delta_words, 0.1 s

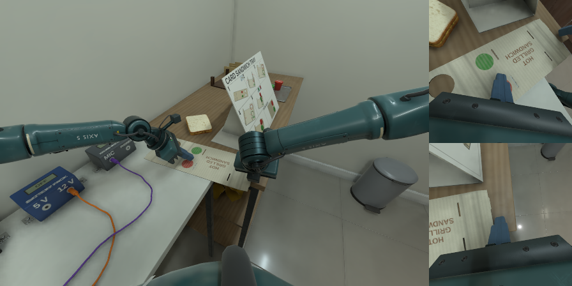R 138 426 353, 26 88 40, 93 -11 -36, 0. L -89 425 430, 59 77 25, 39 -1 -92, 0. Base. Head 6 40. Camera 447, 0 64 77, 100 0 0

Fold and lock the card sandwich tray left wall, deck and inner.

R down 7 tipaway 0 open 1 L down 7 tipaway 0 B500500500
